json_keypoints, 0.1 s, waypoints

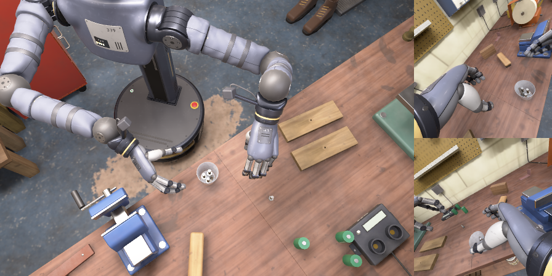R 480 345 166, -31 84 -44, 94 34 0, 92, tips 15 -6 125, 21 100 125, 4 100 125, -12 101 122, -27 99 105. L 421 523 210, 16 -11 -98, -97 -19 -13, 60, tips 15 -9 125, 21 -85 126, 4 -84 126, -12 -85 121, -27 -84 111. Camera 666 485 1021, -32 -10 -94, -25 97 -1
{"right": {"points": [516.9, 244.1, 218.5, 427.2, 326.1, 166.1, 532.0, 364.5, 165.8], "thumb": [15.2, -6.4, 124.5], "index": [21.0, 100.3, 125.2], "middle": [4.2, 100.1, 125.5], "ring": [-12.4, 100.7, 121.5], "little": [-27.2, 99.0, 105.1]}, "left": {"points": [402.3, 536.3, 327.5, 382.1, 515.4, 204.3, 460.4, 530.9, 215.2], "thumb": [14.9, -8.8, 124.7], "index": [21.1, -84.5, 125.9], "middle": [3.6, -84.0, 125.5], "ring": [-12.2, -84.6, 121.3], "little": [-27.0, -83.9, 110.6]}}

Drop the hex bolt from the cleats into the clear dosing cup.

{"right": {"points": [517.2, 242.7, 220.8, 427.5, 325.1, 168.5, 533.3, 363.3, 168.2], "thumb": [15.2, -7.4, 124.5], "index": [21.0, 100.3, 125.8], "middle": [4.2, 100.3, 125.5], "ring": [-12.4, 100.5, 122.0], "little": [-27.3, 101.0, 103.9]}, "left": {"points": [402.0, 536.0, 327.3, 382.7, 515.2, 204.0, 460.4, 530.7, 215.2], "thumb": [15.0, -8.9, 124.8], "index": [21.1, -84.7, 125.9], "middle": [3.6, -84.6, 124.6], "ring": [-12.2, -84.7, 121.3], "little": [-28.0, -87.3, 109.3]}}
